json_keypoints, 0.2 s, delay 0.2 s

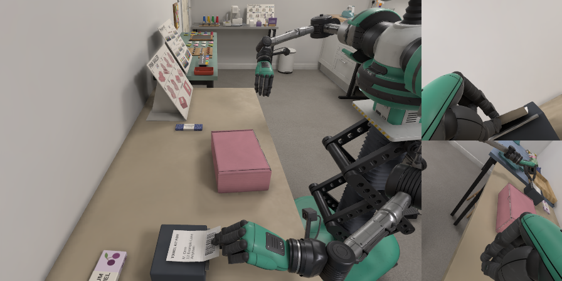R 407 -222 140, 0 18 -98, 3 98 18, 0, tips 15 41 124, 21 51 126, 4 50 125, -13 51 122, -28 53 110. L 617 500 100, 81 -17 -56, -57 0 -82, 0, tips 15 -44 123, 16 -54 125, 6 -45 62, -10 -43 56, -22 -41 51. Base. Camera 624 813 560, 2 -84 -55, -100 -3 0
{"right": {"points": [407.7, -243.1, 258.1, 407.1, -231.7, 138.2, 407.8, -212.1, 141.8], "thumb": [14.7, 41.2, 123.8], "index": [21.0, 51.2, 125.8], "middle": [3.6, 49.7, 125.0], "ring": [-12.8, 50.8, 121.9], "little": [-27.7, 53.0, 109.6]}, "left": {"points": [520.0, 520.6, 167.2, 611.8, 500.0, 92.1, 623.1, 500.0, 108.5], "thumb": [15.0, -43.6, 123.4], "index": [16.4, -53.8, 124.8], "middle": [6.4, -45.1, 62.4], "ring": [-9.9, -42.5, 56.1], "little": [-21.7, -41.4, 50.9]}, "base": [0.0, 0.0, 0.000]}

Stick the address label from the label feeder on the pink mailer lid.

{"right": {"points": [406.9, -243.3, 258.5, 406.4, -231.9, 138.6, 407.1, -212.2, 142.2], "thumb": [14.8, 43.5, 123.1], "index": [20.6, 48.0, 124.7], "middle": [3.6, 49.6, 125.0], "ring": [-12.7, 51.4, 121.1], "little": [-27.7, 53.8, 109.5]}, "left": {"points": [518.5, 521.1, 225.5, 610.3, 500.5, 150.4, 621.7, 500.5, 167.0], "thumb": [16.1, -53.7, 119.0], "index": [18.9, -42.4, 119.9], "ring": [-10.0, -42.8, 56.0], "little": [-21.3, -41.4, 50.9]}, "base": [-0.1, -0.1, 0.000]}
